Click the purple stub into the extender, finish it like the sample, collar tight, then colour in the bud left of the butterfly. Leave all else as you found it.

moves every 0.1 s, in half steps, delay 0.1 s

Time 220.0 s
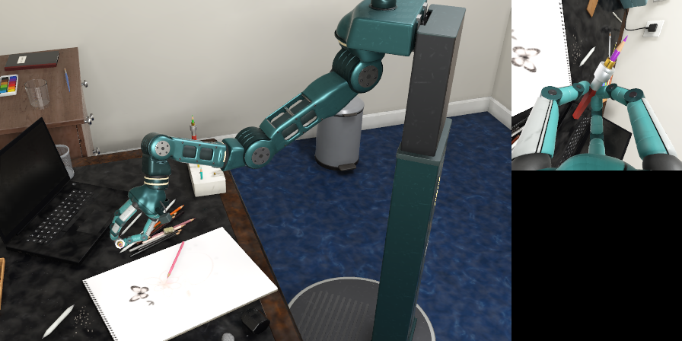C534 R410741537433559455430430513006t500480653i506503647m494504647e494712591

R500540500e500542502
R500542502e500542502
R500538502e500542502
R500542500e500544500
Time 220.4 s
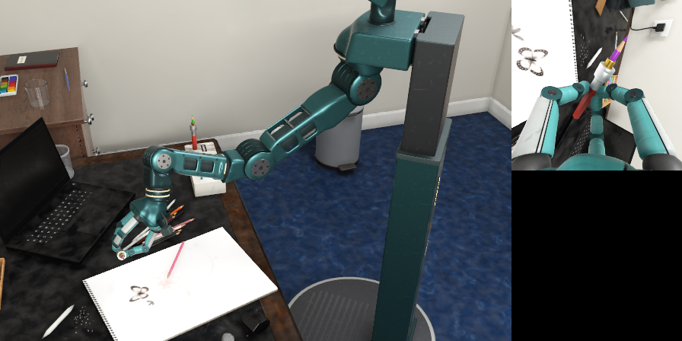C534 R410750537433559455430430513006t500480653i506503647m494504647e494721591

R500542500e500544500
R502540500e500542500
R502532500e500538500
R500522500e498530500
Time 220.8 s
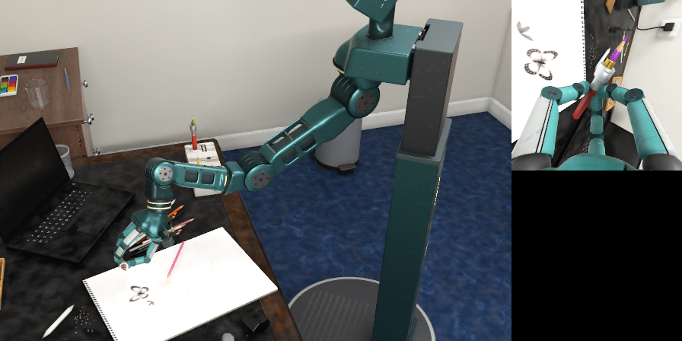C534 R410760537433559455430430513006t500480653i506503647m494504647e494731591

R500510500
hold
hold
hold
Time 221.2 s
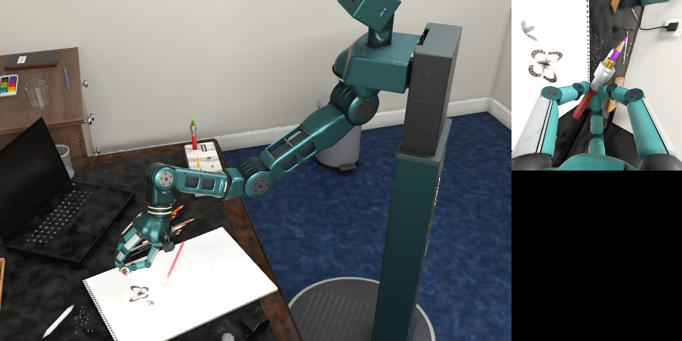C534 R410762537433559455430430513006t500480653i506503647m494504647e494735591

hold
R505502493510486512500
R511502486521472527500
R514502480530462534500
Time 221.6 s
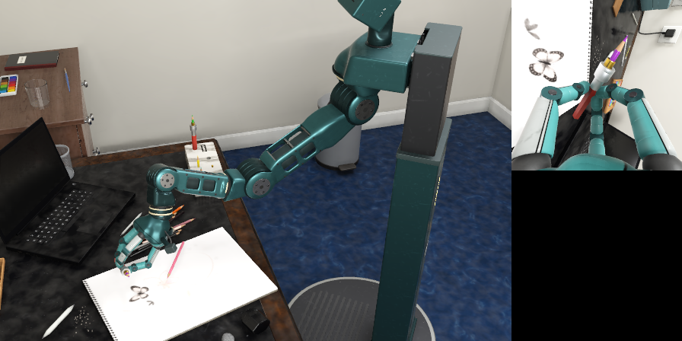C534 R411763536433557453434425504006t500480653i506503647m494504647e495735591

R515502476535458539500
R515502476538456544500
R517500477538456546500
R517500475537458548500
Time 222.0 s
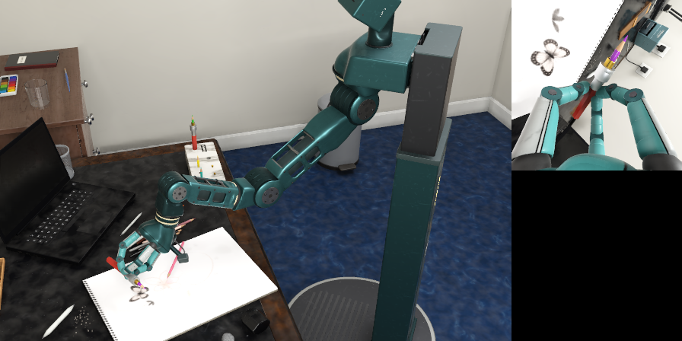C534 R414763531433550446464413466006t500480653i506503647m494504647e500740587

R517498475537460550500
R517496477537460552500
R517494477536462554500
R517490475536464554500
